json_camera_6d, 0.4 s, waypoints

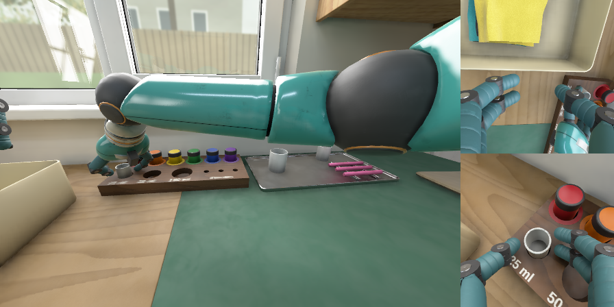R -270 35 388, -52 48 71, 67 -28 69, 41, tips 0 -29 146, 12 28 147, -12 28 146. L -329 -3 196, -3 85 53, -20 -52 83, 42, tips 0 30 145, 12 -29 147, -12 -29 147. Base. Head -12 22. Camera 234, 0 -93 -37
{"right": {"position": [-0.270, 0.035, 0.388], "rotation": [-0.526, -0.833, 0.174, 0.672, -0.281, 0.686], "gripper": 0.041, "thumb": [0.000, -0.029, 0.146], "index": [0.012, 0.028, 0.147], "middle": [-0.012, 0.028, 0.146]}, "left": {"position": [-0.329, -0.003, 0.196], "rotation": [-0.979, 0.084, -0.187, -0.203, -0.523, 0.828], "gripper": 0.042, "thumb": [0.000, 0.030, 0.145], "index": [0.012, -0.029, 0.147], "middle": [-0.012, -0.029, 0.147]}, "base": [0.000, 0.000, 0.000], "head": [-0.209, 0.383]}

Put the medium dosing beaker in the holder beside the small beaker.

{"right": {"position": [-0.266, -0.001, 0.374], "rotation": [-0.526, -0.833, 0.174, 0.672, -0.281, 0.685], "gripper": 0.050, "thumb": [0.000, -0.034, 0.146], "index": [0.012, 0.033, 0.147], "middle": [-0.012, 0.033, 0.146]}, "left": {"position": [-0.329, -0.003, 0.196], "rotation": [-0.979, 0.084, -0.187, -0.203, -0.523, 0.828], "gripper": 0.042, "thumb": [0.000, 0.030, 0.145], "index": [0.012, -0.030, 0.147], "middle": [-0.012, -0.029, 0.147]}, "base": [0.000, 0.000, 0.000], "head": [-0.209, 0.385]}
